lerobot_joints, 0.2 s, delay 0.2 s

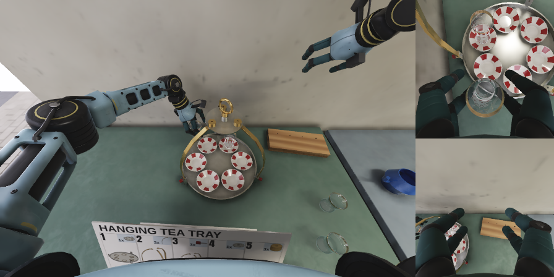R joints 135 66 -116 103 87 -67 126, 581 -332 412, 65 1 -76, 1 -100 -1, 68, tips 19 -42 131, 19 42 131, -19 40 131, -19 -40 131. L joints 85 17 -101 54 -63 66 -159, 580 38 128, -6 -42 -91, -99 15 0, 68, tips 18 42 131, 19 -42 131, -19 -26 133, -19 27 132. Torso joints 681. Base. Head 0 52. Camera 130 -1 634, 61 0 -79, 0 -100 0
{"right_j1.pos": 134.7, "right_j2.pos": 66.2, "right_j3.pos": -116.5, "right_j4.pos": 102.5, "right_j5.pos": 87.1, "right_j6.pos": -67.4, "right_j7.pos": 126.3, "right_grip.pos": 61, "right_thumb_x.pos": 18.7, "right_thumb_y.pos": -41.7, "right_thumb_z.pos": 131.1, "right_index_x.pos": 18.6, "right_index_y.pos": 42.2, "right_index_z.pos": 130.7, "right_middle_x.pos": -18.6, "right_middle_y.pos": 40.3, "right_middle_z.pos": 131.2, "right_ring_x.pos": -18.6, "right_ring_y.pos": -40.0, "right_ring_z.pos": 131.2, "left_j1.pos": 84.6, "left_j2.pos": 16.7, "left_j3.pos": -101.4, "left_j4.pos": 54.0, "left_j5.pos": -62.6, "left_j6.pos": 65.8, "left_j7.pos": -159.1, "left_grip.pos": 60, "left_thumb_x.pos": 18.3, "left_thumb_y.pos": 41.9, "left_thumb_z.pos": 131.2, "left_index_x.pos": 18.6, "left_index_y.pos": -41.9, "left_index_z.pos": 131.1, "left_middle_x.pos": -18.6, "left_middle_y.pos": -25.6, "left_middle_z.pos": 132.6, "left_ring_x.pos": -18.6, "left_ring_y.pos": 27.0, "left_ring_z.pos": 132.5, "t1.pos": 681.0, "forward.pos": 0.0, "left.pos": 0.0, "turn_left.pos": 0.0, "pan.pos": 0.0, "tilt.pos": 52.1}

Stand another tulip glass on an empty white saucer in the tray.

{"right_j1.pos": 134.7, "right_j2.pos": 66.2, "right_j3.pos": -116.5, "right_j4.pos": 102.5, "right_j5.pos": 87.1, "right_j6.pos": -67.4, "right_j7.pos": 126.3, "right_grip.pos": 61, "right_thumb_x.pos": 18.7, "right_thumb_y.pos": -41.8, "right_thumb_z.pos": 131.1, "right_index_x.pos": 18.6, "right_index_y.pos": 42.2, "right_index_z.pos": 130.7, "right_middle_x.pos": -18.6, "right_middle_y.pos": 40.9, "right_middle_z.pos": 131.3, "right_ring_x.pos": -18.6, "right_ring_y.pos": -39.9, "right_ring_z.pos": 131.3, "left_j1.pos": 82.4, "left_j2.pos": 11.2, "left_j3.pos": -102.2, "left_j4.pos": 53.2, "left_j5.pos": -64.4, "left_j6.pos": 62.1, "left_j7.pos": -154.8, "left_grip.pos": 60, "left_thumb_x.pos": 18.3, "left_thumb_y.pos": 42.1, "left_thumb_z.pos": 131.2, "left_index_x.pos": 18.6, "left_index_y.pos": -41.7, "left_index_z.pos": 131.4, "left_middle_x.pos": -18.6, "left_middle_y.pos": -14.1, "left_middle_z.pos": 130.2, "left_ring_x.pos": -18.6, "left_ring_y.pos": 15.4, "left_ring_z.pos": 130.1, "t1.pos": 681.0, "forward.pos": 0.1, "left.pos": 0.0, "turn_left.pos": 0.0, "pan.pos": 0.0, "tilt.pos": 52.1}
